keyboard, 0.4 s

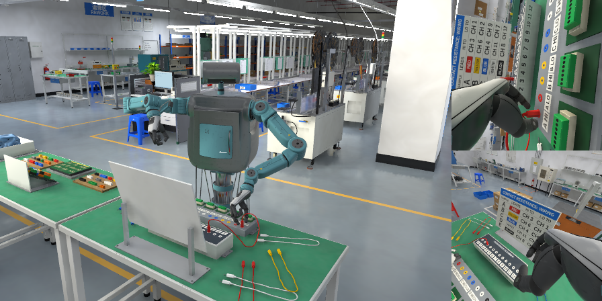R -284 448 1609, 47 88 -4, -35 14 -92, 11, tips 18 28 106, 17 65 108, 6 43 74. L 79 773 1474, 25 83 -50, 85 5 52, 14, tips 14 -27 124, 15 -69 125, 7 -44 68. Base. Camera 832, 0 28 96, 100 -1 0

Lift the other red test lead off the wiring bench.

R> a2 f4 w1 i1 e4 j3 L> a1 r13 w5 l1 x1 thumb 0 -1 1 index 0 1 0 middle -1 -1 2
